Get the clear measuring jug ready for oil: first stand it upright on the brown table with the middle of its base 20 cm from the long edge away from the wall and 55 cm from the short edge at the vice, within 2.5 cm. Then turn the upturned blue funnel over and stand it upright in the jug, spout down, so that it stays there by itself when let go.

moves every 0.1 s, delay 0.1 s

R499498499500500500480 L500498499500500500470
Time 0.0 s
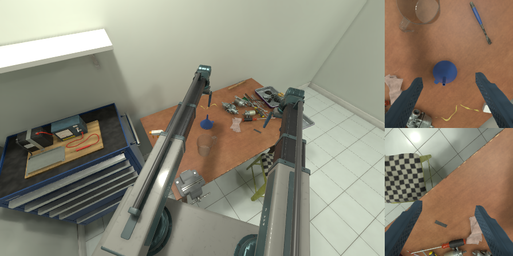C551 R614676388500600500404500528080e603613366 L511676440500600499404500527080e505613416

R492498501500502500500 L498498502
R479498504500506500500 L497498506
R465498508500510500500 L494498510
R456498510500514500500 L493498513
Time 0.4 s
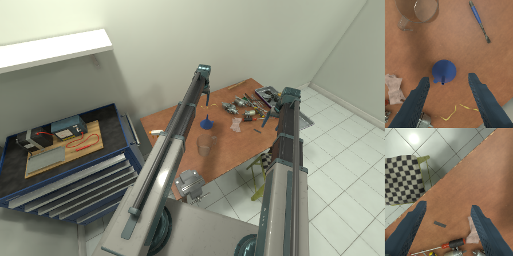C551 R608676390500600499406500534061e599613367 L510676442500600499404500527052e504613418

R450498511501515500500 L492498515
R448498512501516500500 L492498515
R448498512500516500500 L492498515
R449498512500516501500 L492498515501500500500
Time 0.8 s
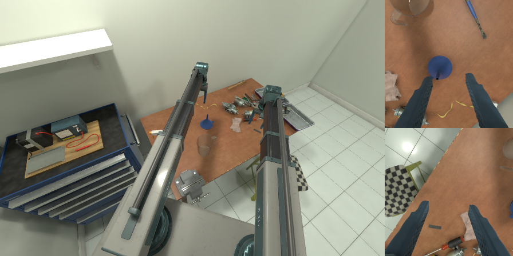C551 R585676396501600500417501556060e578613371 L507676449500600499404500527050e502613425

R448498512500516501500 L492498516
R449498512501516501500 L492498515
R449498511501515500500 L492498515
R449498511500515500500 L492498515
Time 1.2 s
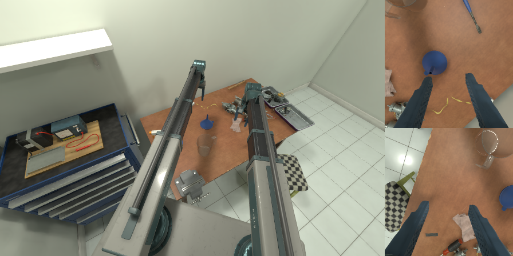C551 R567676400500600500430500572060e564613375 L504676455500600500404500527050e500613430

R449498512500516501500 L492498516
R449498512500516501500 L493498516
R455498510501514501500 L494498513
R466498507500511500500 L495498509
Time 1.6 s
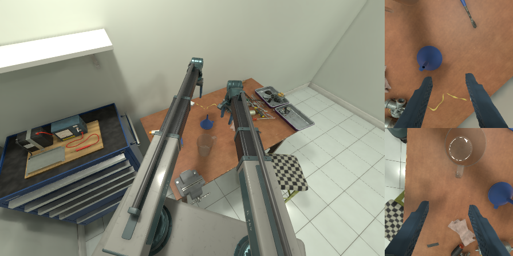C551 R545676406500600500448500585060e546613380 L501676462500600500404500527050e497613437

R480498504500507500500 L497497505
R491498501
hold
hold
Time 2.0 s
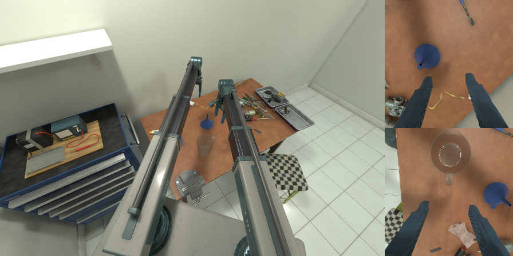C551 R538676408500600500455500590060e537613382 L500676464500600500404500527050e496613440

R501498499
L500498499
hold
R500502499e501504500 L500501499e500504501
R500507499e501509500 L500507499e500509501
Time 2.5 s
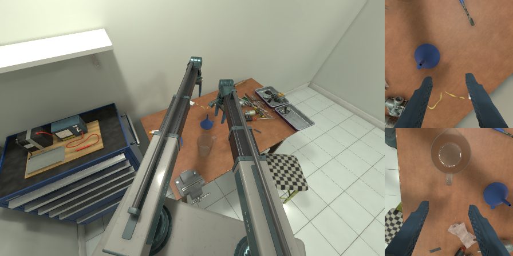C551 R538676408500600500455500589060e538613382 L500676464500600500404500527050e496613440

R500514499e501516500 L500514499e500516500
R500520499e501520500 L500520499e500520500
R500525499e501523500 L500525499e500523500
R500528499e501523500 L500528499e500523500
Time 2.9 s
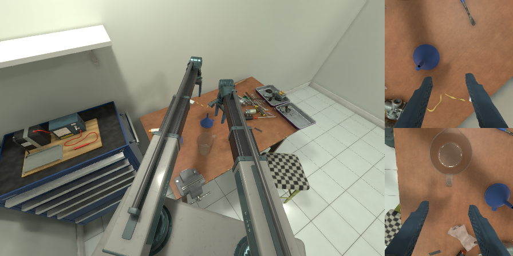C551 R538676408500600500455500589060e538613382 L500676465500600500404500527050e496613440

R500528499e501523500 L500528499e500523500
R500527499e501523500 L500527499e500523500
R500528499e501523500 L500527499e500523500
R500527499e501523500 L500527499e500523500
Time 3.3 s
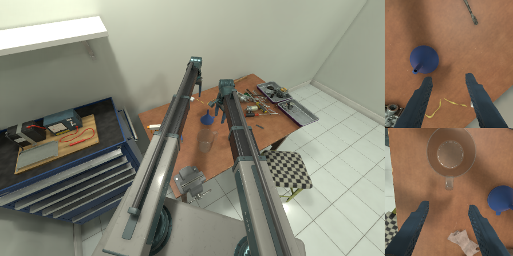C551 R538676408500600500455500589060e538614382 L499676465500600500404500527050e496614440

R500528498e501523500 L500527499e500523500
R500527498e501523500 L500526499e500523500
R500527499e501523500 L501527499e501523500
R500528499e501523501 L501527499e501523500
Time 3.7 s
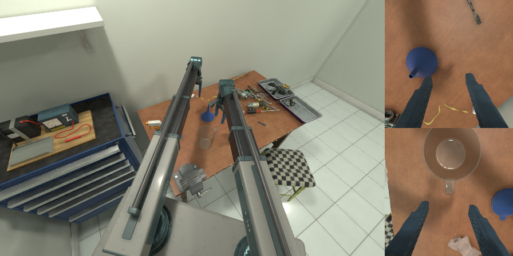C551 R538676407500600500455500589060e538613382 L499676465500600500404500527050e496613440

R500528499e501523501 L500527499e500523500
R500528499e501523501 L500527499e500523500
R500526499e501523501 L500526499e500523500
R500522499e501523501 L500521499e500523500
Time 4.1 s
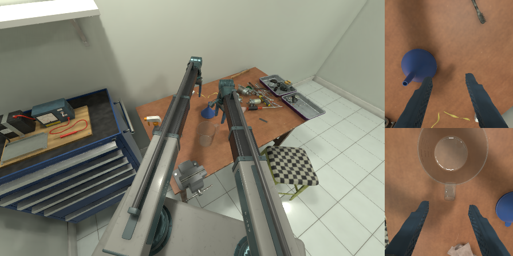C551 R538676408500600500455500589060e538613382 L500676465500600500404500527050e496613440

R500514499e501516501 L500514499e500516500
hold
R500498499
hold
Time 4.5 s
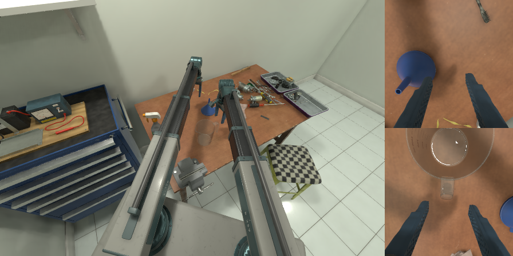C551 R538676407500600500455500589060e538613382 L500676465500600500404500527050e496613440

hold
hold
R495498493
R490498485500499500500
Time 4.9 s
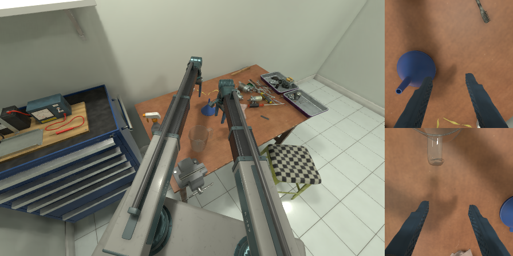C551 R538676408500600500455500589060e538613382 L500676465500600500404500527050e496613440

R484498478
R482498476500499500500
R484498479
R488498484500499500500
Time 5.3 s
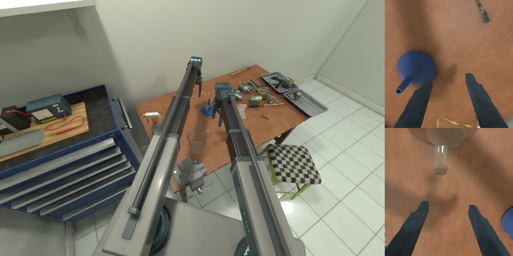C551 R531676399500600500454500589060e531613373 L500676465500600500404500527050e496613440

R494498491
hold
hold
hold
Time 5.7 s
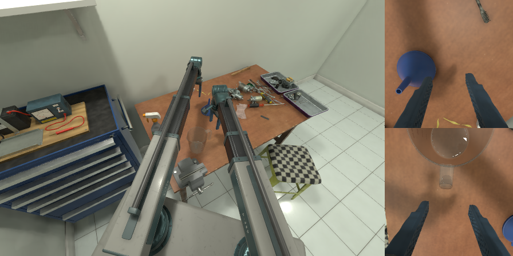C551 R529676396500600500453500588060e530613371 L500676465500600500404500527050e496613440

hold
R495498493
R489498488
R487498486
R490498489
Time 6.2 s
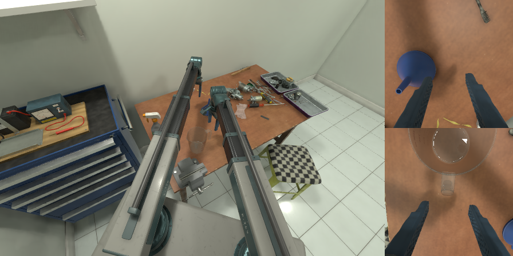C551 R525676393501600500453500588060e527613367 L500676465500600500404500527050e496613440

R494499493
hold
hold
hold
R500501499 L500500499
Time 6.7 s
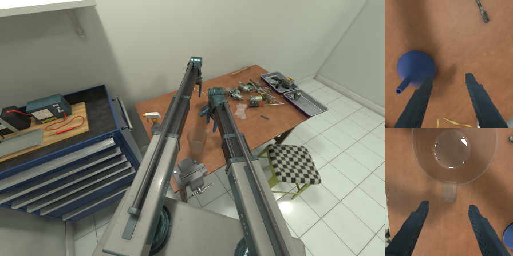C551 R524676391500600500453500588060e526613366 L500676465500600500404500527050e496613440

R500507499e501509500 L500506499e500509500
R500515499e501516500 L500515499e500516500
R500523499e501521500 L500522499e500521500
R500528499e501523500 L500527499e500523500
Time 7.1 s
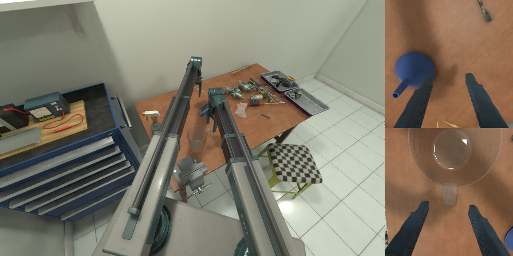C551 R523676391500600500453500588060e526613366 L500676465500600500404500527050e496613440

R500528499e501523500 L500527499e500523500
R500528499e501523500 L500527499e500523500
R500525499e501523500 L500524499e500523500
R500518499e501519500 L500517499e500519500
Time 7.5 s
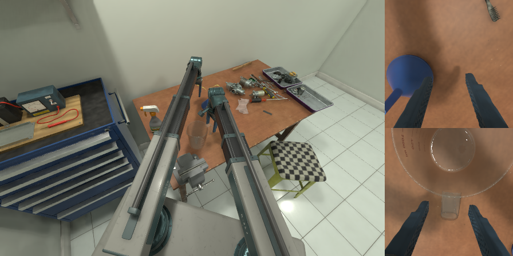C551 R523676391500600500453500588060e526613366 L499676465500600500404500527050e496613440

hold
hold
hold
hold
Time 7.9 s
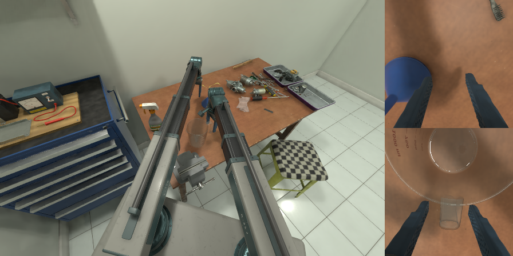C551 R523676391500600500453500588060e526613366 L499676465500600500404500527050e496613440

hold
R500498499500500500460
R500498499500500500460
R500498499501500500460
hold
R500498499500500500460
R500498500500500500460
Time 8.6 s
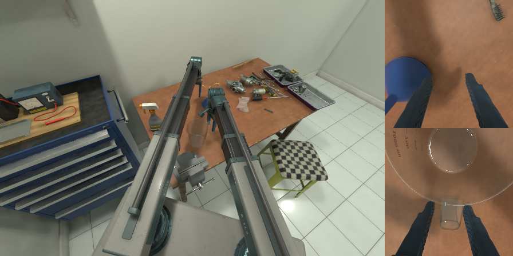C551 R523676391500600501453500588036e526613365 L499676465500600500404500527050e496613440

R500498500500500500471
hold
hold
hold
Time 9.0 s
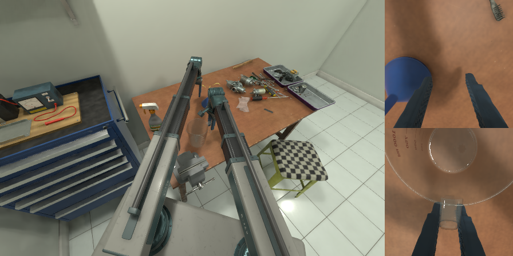C551 R523676391500600500453500588022e526613366 L499676465500600500404500527050e496613440

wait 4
R501497499 L501496499
R501491499e501493500 L501490499e500493500
R500482498e501484500 L500482499e500484500
R500475498e501479501 L500474499e500479500
